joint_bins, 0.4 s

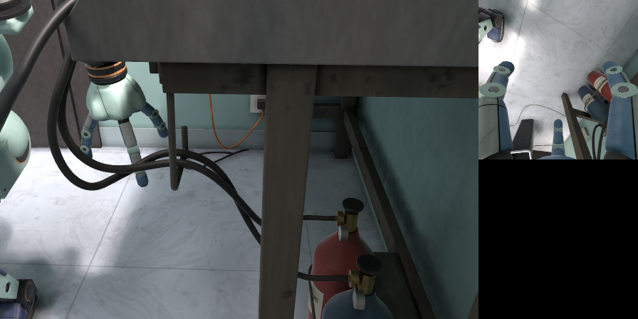R joints -80 49 119 -56 9 49, 7 431 475, -9 9 -99, 7 99 8, 142, tips 0 -82 147, 71 41 147, -71 41 147. Torso joints 10. Camera 690 651 884, -85 -4 -52, -4 100 0

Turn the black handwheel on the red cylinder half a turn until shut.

161 147 104 143 54 95 255 128 128 128 128 128 128 128 128 128 128
